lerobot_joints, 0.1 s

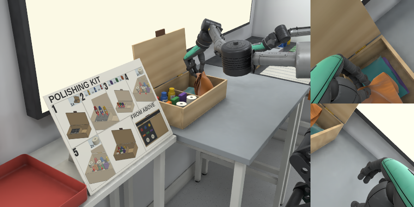R joints 48 78 -51 130 39 -56 56, 492 -251 905, 18 1 -98, 98 9 18, 45, tips 15 17 124, 24 77 125, 6 77 125, -10 40 66, -21 39 59. L joints 89 15 -79 69 60 -81 54, 611 6 922, -23 0 -97, -97 0 23, 0, tips 17 -36 124, 24 -50 125, 6 -49 124, -10 -43 56, -22 -41 51. Torso joints 233. Base. Camera -60 1272 1439, 52 -74 -42, -82 -58 0
{"right_j1.pos": 47.7, "right_j2.pos": 78.4, "right_j3.pos": -51.1, "right_j4.pos": 129.6, "right_j5.pos": 38.7, "right_j6.pos": -55.6, "right_j7.pos": 55.7, "right_grip.pos": 47, "right_thumb_x.pos": 14.6, "right_thumb_y.pos": 17.0, "right_thumb_z.pos": 124.2, "right_index_x.pos": 23.9, "right_index_y.pos": 76.8, "right_index_z.pos": 125.4, "right_middle_x.pos": 6.4, "right_middle_y.pos": 77.1, "right_middle_z.pos": 125.3, "right_ring_x.pos": -10.1, "right_ring_y.pos": 40.5, "right_ring_z.pos": 65.7, "right_little_x.pos": -21.4, "right_little_y.pos": 38.9, "right_little_z.pos": 59.1, "left_j1.pos": 89.0, "left_j2.pos": 14.5, "left_j3.pos": -78.6, "left_j4.pos": 69.5, "left_j5.pos": 59.7, "left_j6.pos": -81.5, "left_j7.pos": 54.3, "left_grip.pos": 0, "left_thumb_x.pos": 17.1, "left_thumb_y.pos": -36.3, "left_thumb_z.pos": 123.6, "left_index_x.pos": 23.7, "left_index_y.pos": -49.8, "left_index_z.pos": 125.1, "left_middle_x.pos": 5.6, "left_middle_y.pos": -49.3, "left_middle_z.pos": 124.0, "left_ring_x.pos": -10.0, "left_ring_y.pos": -42.8, "left_ring_z.pos": 56.0, "left_little_x.pos": -21.6, "left_little_y.pos": -41.4, "left_little_z.pos": 51.1, "t1.pos": 233.0, "forward.pos": 0.0, "left.pos": 0.0, "turn_left.pos": 0.0}

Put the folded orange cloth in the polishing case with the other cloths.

{"right_j1.pos": 47.7, "right_j2.pos": 78.4, "right_j3.pos": -51.1, "right_j4.pos": 129.6, "right_j5.pos": 38.7, "right_j6.pos": -55.5, "right_j7.pos": 55.7, "right_grip.pos": 47, "right_thumb_x.pos": 14.7, "right_thumb_y.pos": 16.8, "right_thumb_z.pos": 124.2, "right_index_x.pos": 23.8, "right_index_y.pos": 76.5, "right_index_z.pos": 125.4, "right_middle_x.pos": 6.4, "right_middle_y.pos": 76.6, "right_middle_z.pos": 125.3, "right_ring_x.pos": -10.2, "right_ring_y.pos": 40.5, "right_ring_z.pos": 65.9, "right_little_x.pos": -21.1, "right_little_y.pos": 38.9, "right_little_z.pos": 59.1, "left_j1.pos": 88.4, "left_j2.pos": 13.2, "left_j3.pos": -78.8, "left_j4.pos": 66.1, "left_j5.pos": 59.2, "left_j6.pos": -79.7, "left_j7.pos": 52.8, "left_grip.pos": 0, "left_thumb_x.pos": 16.5, "left_thumb_y.pos": -50.9, "left_thumb_z.pos": 118.5, "left_index_x.pos": 21.6, "left_index_y.pos": -42.8, "left_index_z.pos": 122.2, "left_middle_x.pos": 5.4, "left_middle_y.pos": -43.7, "left_middle_z.pos": 120.8, "left_ring_x.pos": -10.4, "left_ring_y.pos": -42.4, "left_ring_z.pos": 56.0, "left_little_x.pos": -21.1, "left_little_y.pos": -40.9, "left_little_z.pos": 51.4, "t1.pos": 233.0, "forward.pos": 0.0, "left.pos": -0.1, "turn_left.pos": 0.0}
